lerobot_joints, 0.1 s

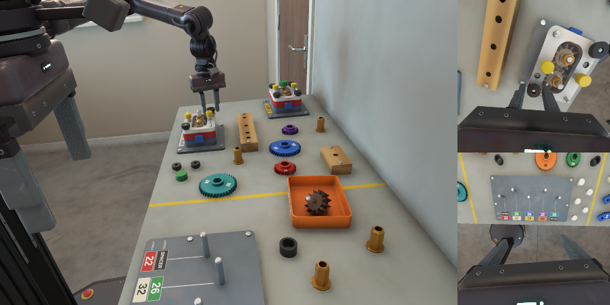R joints 14 136 -9 117 -74 43 113, 340 -437 314, 0 0 -100, 0 -100 0, 110. L joints 102 47 -116 88 -73 9 49, 525 291 86, 0 0 -100, -99 -15 0, 34. Torso joints 771. Base. Camera 483 -712 470, 8 87 -49, 99 -14 -9
{"right_j1.pos": 14.2, "right_j2.pos": 135.9, "right_j3.pos": -9.5, "right_j4.pos": 117.1, "right_j5.pos": -74.1, "right_j6.pos": 42.8, "right_j7.pos": 113.4, "right_grip.pos": 100, "left_j1.pos": 102.1, "left_j2.pos": 47.3, "left_j3.pos": -115.9, "left_j4.pos": 87.9, "left_j5.pos": -73.3, "left_j6.pos": 8.7, "left_j7.pos": 48.9, "left_grip.pos": 31, "t1.pos": 770.8, "forward.pos": 0.0, "left.pos": 0.0, "turn_left.pos": 0.0}

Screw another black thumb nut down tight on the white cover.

{"right_j1.pos": 14.2, "right_j2.pos": 135.9, "right_j3.pos": -9.5, "right_j4.pos": 117.0, "right_j5.pos": -74.1, "right_j6.pos": 42.8, "right_j7.pos": 113.4, "right_grip.pos": 100, "left_j1.pos": 102.1, "left_j2.pos": 47.3, "left_j3.pos": -115.7, "left_j4.pos": 87.8, "left_j5.pos": -73.5, "left_j6.pos": 8.8, "left_j7.pos": 78.5, "left_grip.pos": 31, "t1.pos": 770.0, "forward.pos": 0.0, "left.pos": -0.1, "turn_left.pos": 0.0}
